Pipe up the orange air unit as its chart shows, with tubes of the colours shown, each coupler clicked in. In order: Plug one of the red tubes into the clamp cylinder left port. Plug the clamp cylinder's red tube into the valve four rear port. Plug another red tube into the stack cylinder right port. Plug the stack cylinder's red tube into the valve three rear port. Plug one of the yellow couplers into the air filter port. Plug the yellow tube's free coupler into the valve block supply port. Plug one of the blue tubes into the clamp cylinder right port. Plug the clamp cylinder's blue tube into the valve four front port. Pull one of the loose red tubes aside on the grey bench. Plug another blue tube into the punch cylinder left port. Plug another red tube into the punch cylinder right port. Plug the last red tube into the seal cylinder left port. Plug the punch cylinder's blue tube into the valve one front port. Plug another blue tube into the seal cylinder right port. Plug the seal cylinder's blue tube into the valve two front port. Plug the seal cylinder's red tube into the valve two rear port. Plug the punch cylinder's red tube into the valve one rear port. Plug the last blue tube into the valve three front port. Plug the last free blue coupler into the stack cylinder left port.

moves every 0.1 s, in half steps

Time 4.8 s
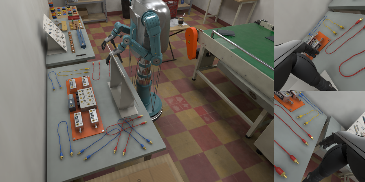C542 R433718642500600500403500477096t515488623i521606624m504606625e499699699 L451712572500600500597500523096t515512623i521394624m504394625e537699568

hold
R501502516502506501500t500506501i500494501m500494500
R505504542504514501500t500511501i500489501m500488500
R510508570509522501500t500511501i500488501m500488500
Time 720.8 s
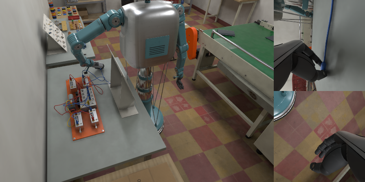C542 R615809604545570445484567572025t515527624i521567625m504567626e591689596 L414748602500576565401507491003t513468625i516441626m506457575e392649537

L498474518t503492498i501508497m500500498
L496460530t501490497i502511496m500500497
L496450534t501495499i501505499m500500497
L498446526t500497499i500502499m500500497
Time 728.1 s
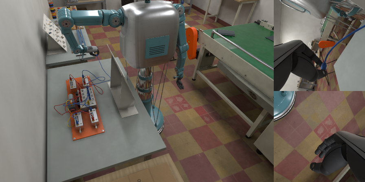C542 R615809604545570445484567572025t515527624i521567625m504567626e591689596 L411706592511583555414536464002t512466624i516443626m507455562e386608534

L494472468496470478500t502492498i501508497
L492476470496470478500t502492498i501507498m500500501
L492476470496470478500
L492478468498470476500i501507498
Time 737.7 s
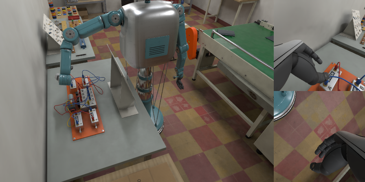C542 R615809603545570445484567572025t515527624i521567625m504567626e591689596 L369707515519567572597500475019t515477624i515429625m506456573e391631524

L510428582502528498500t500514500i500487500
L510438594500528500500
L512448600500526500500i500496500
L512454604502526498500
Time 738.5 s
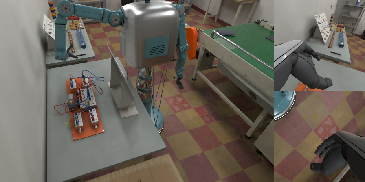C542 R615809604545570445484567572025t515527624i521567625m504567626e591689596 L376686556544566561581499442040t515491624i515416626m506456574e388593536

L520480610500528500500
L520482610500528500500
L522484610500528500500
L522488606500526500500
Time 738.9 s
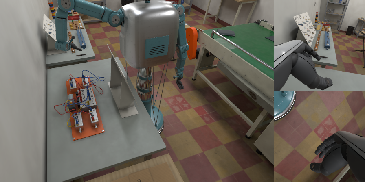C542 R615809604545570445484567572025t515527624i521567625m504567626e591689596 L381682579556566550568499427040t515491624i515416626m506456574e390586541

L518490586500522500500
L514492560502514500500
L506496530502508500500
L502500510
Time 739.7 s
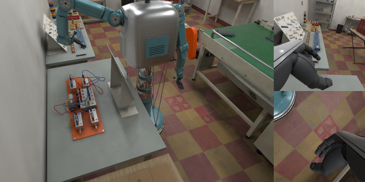C542 R615809604545570445484567572025t515527624i521567625m504567626e591689596 L384681592561566544558499419040t515491624i515416626m506456574e390585543

hold
hold
hold
hold
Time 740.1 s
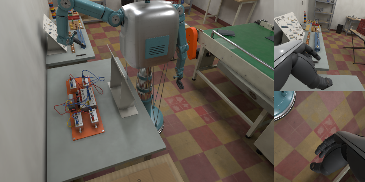C542 R615809603545570445484567572025t515527624i521567625m504567626e591689596 L384681592561566544558500419040t515491624i515416626m506456574e390585543

done
